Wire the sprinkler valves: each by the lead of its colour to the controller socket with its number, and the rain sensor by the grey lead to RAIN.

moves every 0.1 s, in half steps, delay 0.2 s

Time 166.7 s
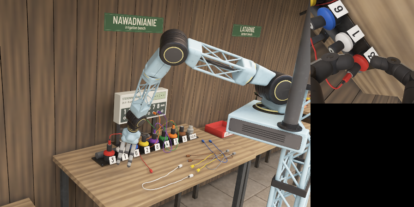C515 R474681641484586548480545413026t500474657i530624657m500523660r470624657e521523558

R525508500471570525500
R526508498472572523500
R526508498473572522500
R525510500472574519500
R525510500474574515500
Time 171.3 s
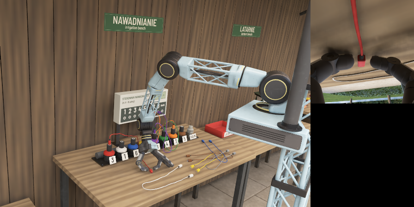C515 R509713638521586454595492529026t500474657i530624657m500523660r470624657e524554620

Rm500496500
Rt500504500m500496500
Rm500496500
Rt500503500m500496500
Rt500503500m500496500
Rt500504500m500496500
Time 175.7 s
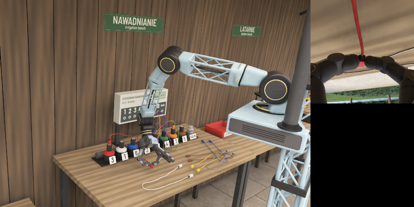C515 R509706638521586454595492529007t500483657i530626655m500514659r470627655e524547618

R501480498500494504500
R500460500502484510500
R499446502503474515500
R500448504503466520500
R497448514504460522500
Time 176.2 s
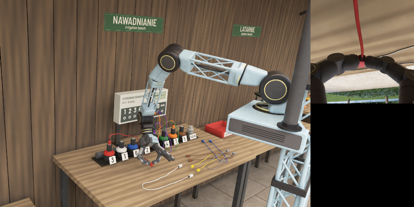C515 R509702638520587455594495533007t500483657i530626655m500514659r470627655e524542618

R497448523506454523500
R493446530506446526500
R492446536508438527500
R491446543510432528500
R492450545511428526500
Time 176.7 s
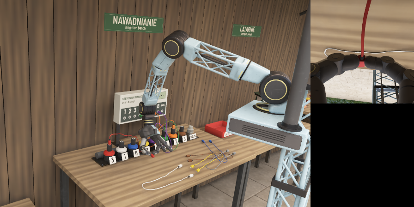C515 R508688643516593467571512569007t500483657i530626655m500514659r470627655e529522618

R491452547510426524500
R490454549511424522500
R491456547513424518500
R491458547516424517500
R489460546516424513500
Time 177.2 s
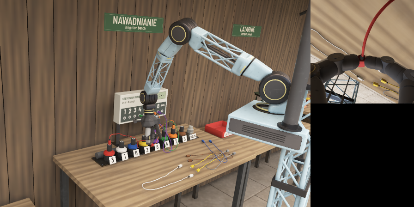C515 R505676656511598485511514598007t500483657i530626655m500514659r470627655e537507620

R490462549518424509500
R490464549517424507500
R492468550518424505500
R491468552520422501500
R488470552522422498500
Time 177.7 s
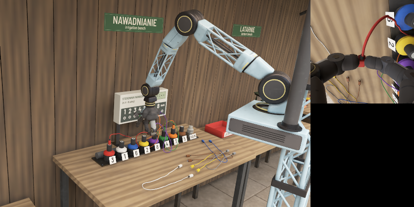C515 R502666668504600505446498584007t500483657i530626655m500514659r470627655e543498622

R488470552522424496500
R489472555523426492500
R490476558524426488500
R487478559525426486500
R484480560526426485500
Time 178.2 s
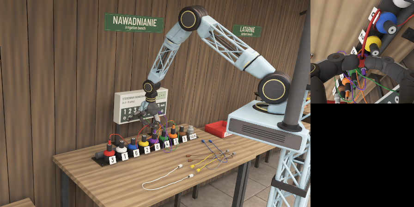C515 R499658682498597524405490530007t500483657i530626655m500514659r470627655e545494620

R484484564526428482500
R481490565527432478500
R479498561527438478500
R474506554525444479500
R474512549522452480500
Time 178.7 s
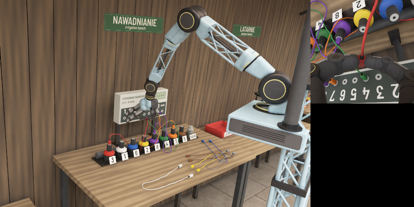C515 R495654699492591541406506467007t500483657i530626655m500514659r470627655e541498617

R472520544521458482500
R474526536520464484500
R473528529516470486500
R477526526512478490500
R486518518507490495500
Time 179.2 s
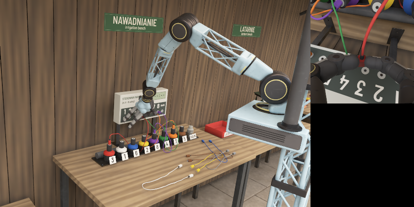C515 R488659710488584553428529437007t500483657i530626655m500514659r470627655e532510612

hold
hold
hold
hold
hold
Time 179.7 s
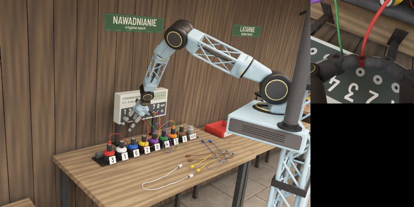C515 R485661712487582556434535433007t500483657i530626655m500514659r470627655e530515611

hold
R489494508
R481490515499498502500
R481492515
R493496510
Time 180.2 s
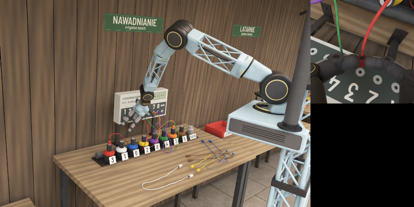C515 R485661713487582556434535433007t500483657i530626655m500514659r470627655e530515611

hold
R499498502
hold
hold
R500500500
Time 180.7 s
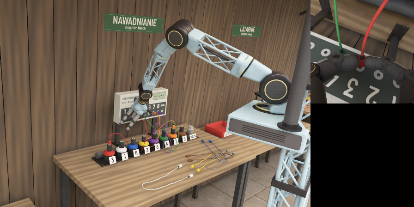C515 R482660715486582555434534433007t500483657i530626655m500514659r470627655e531514615

hold
R499500502
R495500504
R494500508501502498500
R494500508
R494500508
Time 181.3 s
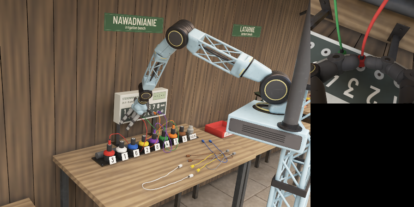C515 R481660716486582555434534433007t500483657i530626655m500514659r470627655e531515616

R493498510
R492498511
R489500512
R488500514
R487500516
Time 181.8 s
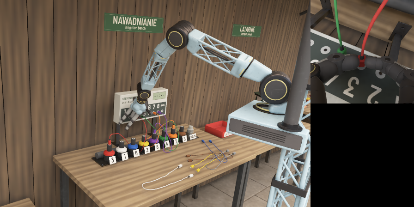C515 R480660717487582556434535433007t500483657i530626655m500514659r470627655e532515617

R487502516
hold
hold
hold
hold
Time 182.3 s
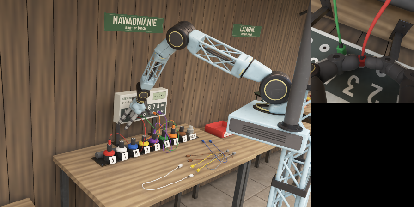C515 R479660718487582556434535433007t500483656i530626655m500514658r470627655e532516618

R494500506t500508496m500485493
R496500503t500500501m500499500
Rt500499500m500500501
R498500504m500501500
Rt500499499
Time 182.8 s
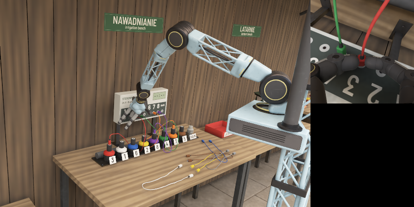C515 R479660718487582556434535433010t500482657i530626655m500515659r470627655e532516618

Rm500500499
R501498498t500495500m500504500
R503494495t500492501i500499501m500508500r500499501
R504476484
R511458472t500497501m500504501r500498502
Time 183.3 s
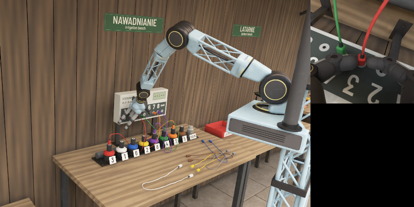C515 R479659718487582556434534433018t500478657i530626656m500520659r470627655e532515618

R545456467m500501501
R588474472
R622500483
R634518492500502500500
R639532499500506500500
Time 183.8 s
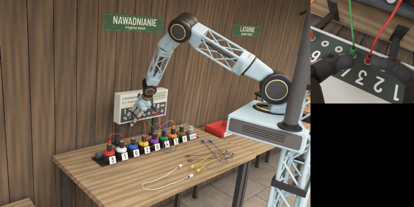C515 R494653712486582556434534433026t500474658i530625656m500524660r470625657e533505607

R637536503496512503500
R638540505494522506500e493522517
R637538507494532508500
R638540505493538510500
R634540503492540511500
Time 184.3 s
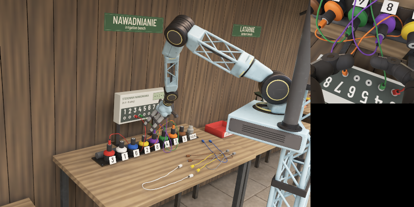C515 R529661713490583555424529442026t500475658i530625656m500524660r470625657e529511606

R638540505493542512500
R637540507493544512500
R635540506494546511500
R633538505496548512500
R634538504496548512500
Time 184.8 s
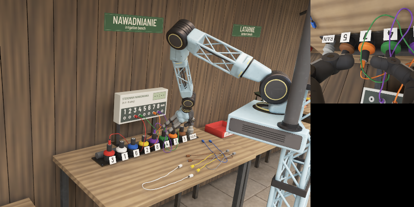C515 R563671714501586552405517473025t500475658i530625656m500524660r470625657e534516622

R636538504498548512500
R638540505499550511500
R636540504499550511500
R633540505502548510500
R635538506504546509500
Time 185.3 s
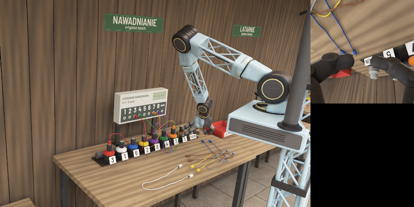C515 R598682716513587547401506516025t500475658i530625656m500524660r470625657e544522644

R633540505504546509500
R633542505504544509500
R633546505505542507500
R630550503506540506500
R610552502506534506500
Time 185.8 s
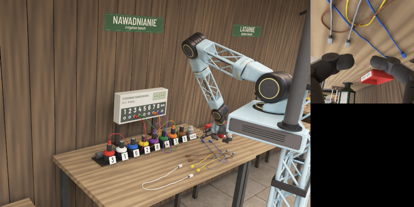C515 R629691717523587543413498550025t500475658i530625656m500524660r470625657e557530661

R588556504505528503500
R554558501504520502500
R522556501504512502500
R503536499
R500514500
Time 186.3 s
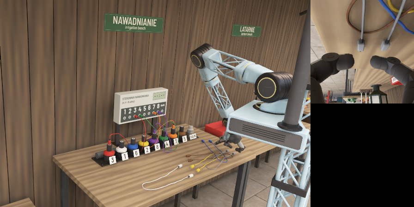C515 R651705718530586540429493570025t500475658i530625656m500523660r470625657e572545676

hold
hold
hold
R498512504498504499500
R498524508498506499500
R498526508
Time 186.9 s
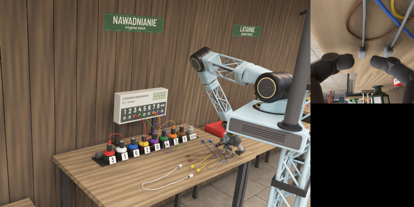C515 R652708718531586540430492571025t500475658i530625656m500523660r470625657e572550677

R501518503
hold
hold
hold
hold
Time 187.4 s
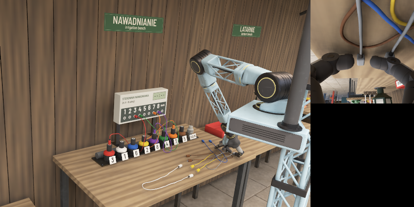C515 R652713719532586539431492572025t500475658i530625656m500523660r470625657e572554678

Rt500502500m500499500
R498502499t500505500m500496500
Rt500505500
R499502497t500504500m500496500
Rt500503500m500496500
Rt500503500m500496501
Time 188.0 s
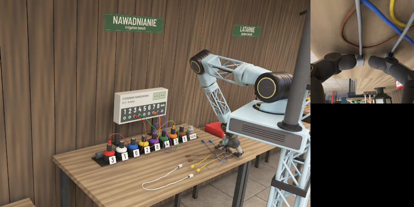C515 R651713719532586539431492572017t500479658i530625656m500519659r470625657e572554678

Rt500503500m500496501
Rt500504500m500496500
Rt500501500m500498500
Rt500505496i500497503m500490494r500498502
Rt500511492i500494505m500479487r500495505
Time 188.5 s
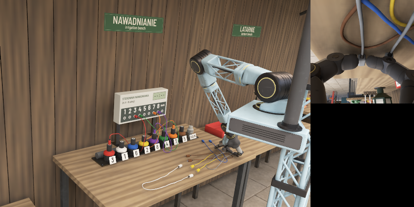C515 R651713719531586539431492572011t500482658i530625656m500516660r470625657e572554678

Rt500516489i500493506m500473481r500491508
Ri500492506m500474483r500491507
Rt500516490i500492506m500474484r500492506
Ri500492506r500492506
Ri500492506r500492505
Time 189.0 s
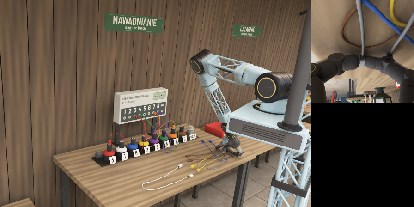C515 R651713719531586540431492572007t500483657i530619662m500514658r470615665e573554678

Rr500493505
hold
Ri500492506r500496502
Rr500501499
Rt500517489m500472482r500502499
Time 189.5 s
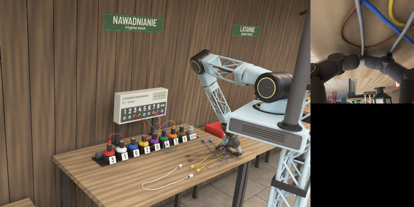C515 R651713719531586540431491572007t500483657i530617663m500514659r470605672e573553678

Rr500498501
R503502499r500497501
R503494499t500518489r500499500
R503484499r500497501
R501470498i500492505r500495503
R500460500t500517490i500492505m500474483r500494503
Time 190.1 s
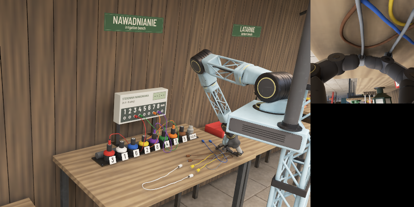C515 R651712719531586540431491572007t500483657i530616664m500514659r470603672e573553678

R500468500t500514492i500492505m500478487r500494503
Rt500510494i500492505m500483491r500495502
R500498500t500511494i500492505m500482490r500496502
Rt500513493i500494503m500479488
Rt500515491i500498501m500477485
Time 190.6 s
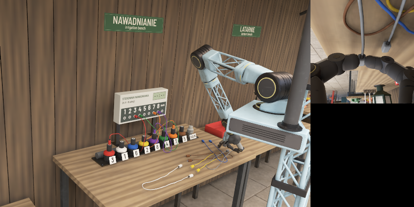C515 R651706719532586539431493572007t500483658i530602673m500514660r470595676e573547677

R500484500t500518489m500473482r500500499
R500458500i500499500m500472481
R497424501i500499500
R494398499
R489382499t500516490i500498501m500474483e498384465
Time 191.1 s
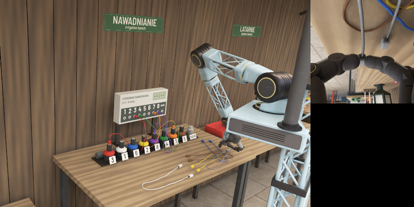C515 R651700719532586539431493572007t500484658i530597676m500514659r470594676e573539676

R488374498500502500500t500518489m500472481e499376454
R486370497502504501500e508372447
R483368498505508503500i500499500
R483366498507510504500
R480366499507512504500
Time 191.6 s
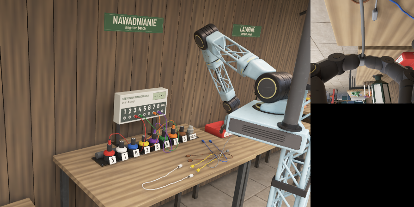C515 R648670719532586540432491573007t500484658i530595677m500514659r470594676e574507664

R480366499510512503500
R483366498509512505500
R486366497511512506500
R488364501511514506500
R489366499511514506500
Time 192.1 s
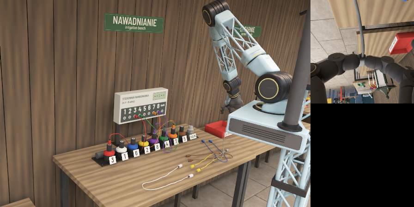C515 R643635718532584543440482578007t500484658i530594676m500514660r470594676e580476642

R488362501511514506500
R493362501511514508500
R496366500511514508500
R497374501510512507500
R497386501510512507500
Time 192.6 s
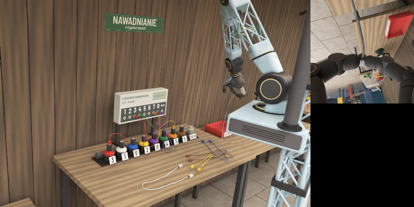C515 R641604718531582547450472582007t500484658i530594676m500514660r470594676e588457620

R499396502509510505500
R501404503509510505500
R500412504508510506500
R501418503508510506500
R501424503506508506500
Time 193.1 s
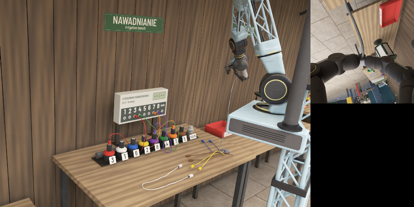C515 R641574717530581551461462584007t500484658i530594676m500514660r470594676e600444594

R500430500506508506500
R499434502506508506500
R499436502506506506500e508492459
R500436500504506505500e493498462
R498432499506506506500e489500460
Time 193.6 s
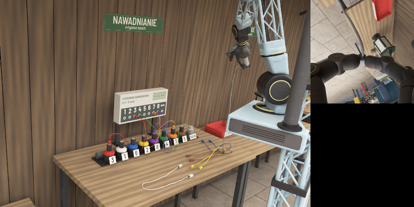C515 R641555718529580553469455584007t500484658i530594676m500514660r470594676e607440582

R496428500506508506500e496500461
R490430497507508508500e497500460
R480436491505508507500e489502458
R462450482505508507500e473508454
R447464476505508507500
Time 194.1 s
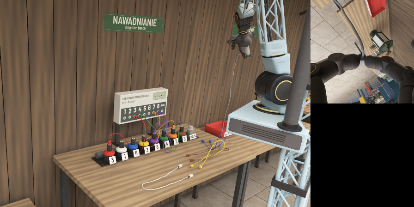C515 R640538717527579556477449583007t500484658i530594676m500514660r470594676e606440571

R457482479506504506500
R481494490503502504500
R498500499
hold
hold
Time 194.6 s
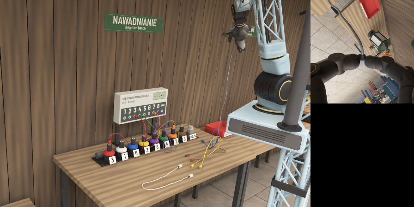C515 R631532713526578558483445582007t500484658i530594676m500514660r470594676e600442564

hold
hold
hold
hold
hold
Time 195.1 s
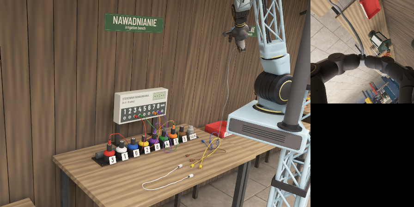C515 R631532713525578558483445582007t500484658i530594676m500514660r470594676e601442564

hold
hold
hold
hold
hold
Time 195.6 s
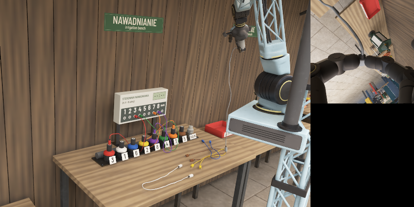C515 R631532713525578557483445582007t500484658i530594676m500514660r470594676e601442564

hold
hold
hold
hold
hold
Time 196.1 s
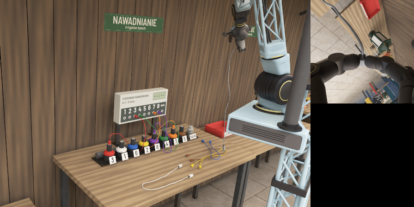C515 R631532713525578557483445582007t500484658i530594676m500514660r470594676e601442564

hold
hold
hold
hold
hold
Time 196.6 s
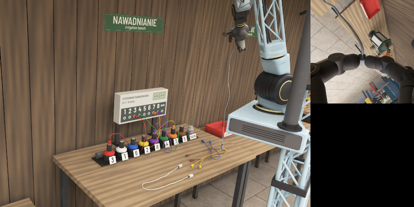C515 R631532713525578557483445582007t500484658i530594676m500514660r470594676e601442564

hold
hold
hold
hold
hold
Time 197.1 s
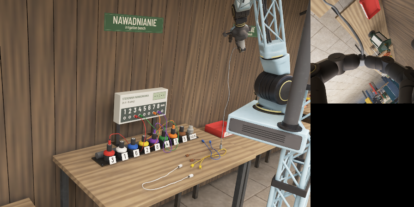C515 R631532713525578557483445582007t500484658i530594676m500514660r470594676e601442564

hold
hold
hold
hold
hold
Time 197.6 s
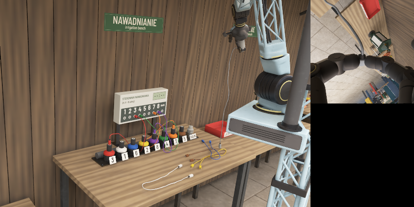C515 R631532713525578557483445582007t500484658i530594676m500514660r470594676e601442564

hold
hold
hold
hold
hold
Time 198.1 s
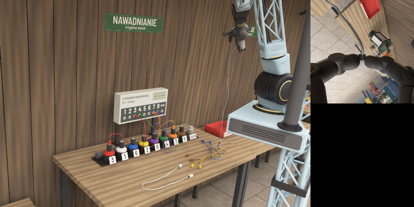C515 R631532713525578557483445582007t500484658i530594676m500514660r470594676e601442564

hold
hold
hold
hold
hold
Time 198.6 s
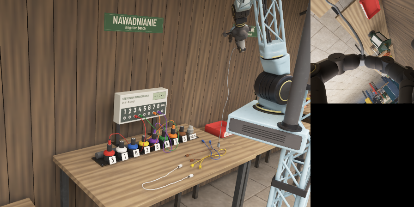C515 R631532713525578557483445582007t500484658i530594676m500514660r470594676e601442564

hold
hold
hold
hold
hold
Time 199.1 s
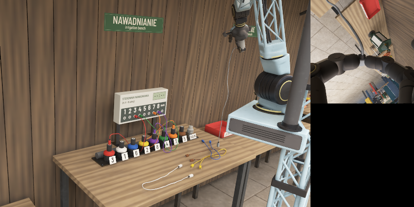C515 R631532713525578557483445582007t500484658i530594676m500514660r470594676e601442564

hold
hold
hold
hold
hold
